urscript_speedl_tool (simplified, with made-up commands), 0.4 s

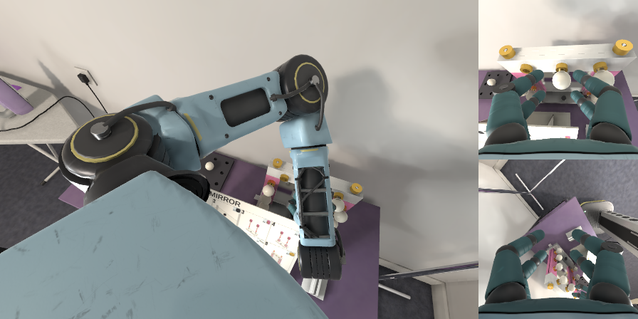R 483 421 -24, 0 100 0, -84 0 -54, 39, tips 18 -27 131, 19 28 131, -19 27 131, -19 -27 131. L 197 541 232, 24 58 78, 93 9 -35, 42, tips 19 29 131, 19 -29 131, -19 -29 131, -19 29 131. Base. Head 52 56. Camera 1604, 0 83 56, 100 0 0

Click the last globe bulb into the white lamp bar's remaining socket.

right: speedl(in_tool([0.000, 0.000, 0.000, 0.00, 0.00, 0.00]), a=5)
right: rq_move(167)
right: set_thumb([0.000, 0.000, 0.000])
right: set_index([0.000, 0.000, 0.000])
right: set_middle([0.000, 0.000, 0.000])
right: set_ring([0.000, 0.000, 0.000])
left: speedl(in_tool([0.022, -0.056, -0.013, 0.42, -0.83, -0.48]), a=5)
left: rq_move(159)
left: set_thumb([0.000, 0.000, 0.000])
left: set_index([0.000, 0.000, 0.000])
left: set_middle([0.000, 0.000, 0.000])
left: set_ring([0.000, 0.000, 0.000])
set_base([0.000, 0.000, 0.000])
set_head([0.00, 0.00])
